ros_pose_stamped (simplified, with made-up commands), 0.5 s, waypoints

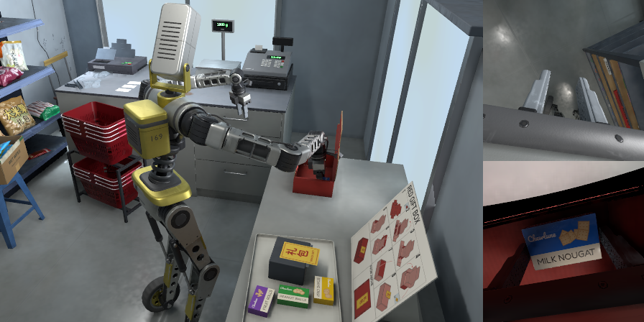R 547 -331 881, 14 -15 -98, -73 -69 0, 93. L 528 230 1002, 20 3 -98, 9 -100 -1, 36. Base. Camera -565 -1323 1801, 50 71 -49, 82 -57 1
right_pose: {position: {x: 0.5469, y: -0.3307, z: 0.8811}, orientation: {x: 0.913, y: -0.394, z: 0.095, w: 0.042}}
right_gripper: {position: 0.0933}
left_pose: {position: {x: 0.5282, y: 0.2297, z: 1.0023}, orientation: {x: -0.994, y: -0.043, z: -0.103, w: 0.011}}
left_gripper: {position: 0.0362}
base: {forward: 0.0000, left: 0.0000, turn_left: 0.000}

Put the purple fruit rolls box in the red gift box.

right_pose: {position: {x: 0.5451, y: -0.3281, z: 0.9166}, orientation: {x: 0.913, y: -0.394, z: 0.096, w: 0.042}}
right_gripper: {position: 0.0932}
base: {forward: 0.0001, left: 0.0001, turn_left: 0.000}
